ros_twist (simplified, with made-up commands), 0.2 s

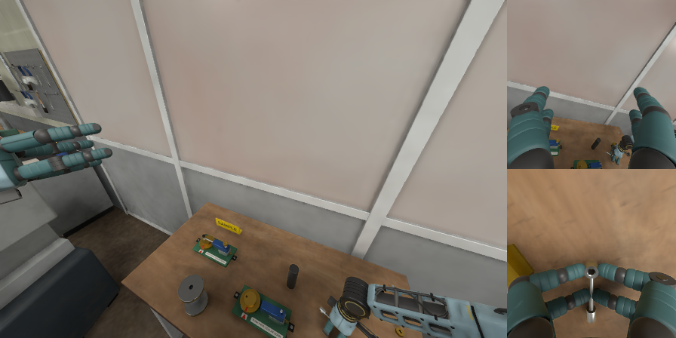R 347 -296 -8, 0 0 -100, -61 79 0, 11, tips 19 -13 108, 19 14 108, -19 8 108, -19 -9 108. L 428 257 620, 74 -67 -7, -59 -70 40, 112, tips 19 66 131, 19 -66 131, -19 -66 131, -19 66 131. Base. Camera 143 -5 736, 86 -5 -50, -6 -100 0

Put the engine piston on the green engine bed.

right_twist: {linear: {x: -0.001, y: 0.000, z: 0.015}, angular: {x: 0.00, y: 0.00, z: 0.00}}
right_gripper: {position: 0.000}
right_thumb: {thumb_x: 0.000, thumb_y: 0.000, thumb_z: 0.000}
right_index: {index_x: 0.000, index_y: 0.000, index_z: 0.000}
right_middle: {middle_x: 0.000, middle_y: 0.000, middle_z: 0.000}
right_ring: {ring_x: 0.000, ring_y: 0.000, ring_z: 0.000}
left_twist: {linear: {x: 0.000, y: 0.000, z: 0.000}, angular: {x: 0.00, y: 0.00, z: 0.00}}
left_gripper: {position: 0.112}
left_thumb: {thumb_x: 0.000, thumb_y: 0.000, thumb_z: 0.000}
left_index: {index_x: 0.000, index_y: 0.000, index_z: 0.000}
left_middle: {middle_x: 0.000, middle_y: 0.000, middle_z: 0.000}
left_ring: {ring_x: 0.000, ring_y: 0.000, ring_z: 0.000}
cmd_vel: {linear: {x: 0.000, y: 0.000}, angular: {z: 0.00}}
